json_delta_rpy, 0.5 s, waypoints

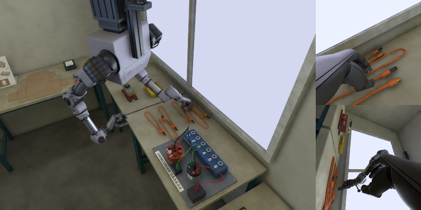R -69 -17 955, 70 69 -18, -53 67 52, 29, tips 15 25 124, 22 69 125, 5 69 125, -11 40 66, -27 37 60. L 224 359 876, 20 -13 -97, -55 -84 0, 24, tips 15 -27 124, 22 -67 125, 5 -66 125, -11 -40 66, -27 -37 59. Base. Camera 752 -780 1983, -44 63 -64, 84 53 -6

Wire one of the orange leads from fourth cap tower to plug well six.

{"right": {"position": {"x": 0.1, "y": -0.4, "z": 0.0}, "thumb": {"thumb_x": 0.1, "thumb_y": -0.2, "thumb_z": 0.0}, "index": {"index_x": 0.2, "index_y": -0.6, "index_z": 0.0}, "middle": {"middle_x": 0.0, "middle_y": 0.1, "middle_z": 0.0}, "ring": {"ring_x": -0.4, "ring_y": 0.2, "ring_z": -0.6}, "little": {"little_x": -0.3, "little_y": 0.6, "little_z": -0.3}}, "left": {"position": {"x": 32.6, "y": -18.1, "z": -23.9}, "rotation": {"roll": 2.4, "pitch": 3.8, "yaw": 2.4}, "thumb": {"thumb_x": -0.1, "thumb_y": 0.0, "thumb_z": 0.0}, "index": {"index_x": 0.0, "index_y": -0.2, "index_z": -0.3}, "ring": {"ring_x": -0.2, "ring_y": 0.7, "ring_z": -0.2}, "little": {"little_x": -0.4, "little_y": -0.3, "little_z": -0.6}}, "base": {"forward": 0.1, "left": -0.1, "turn_left": 0.0}}
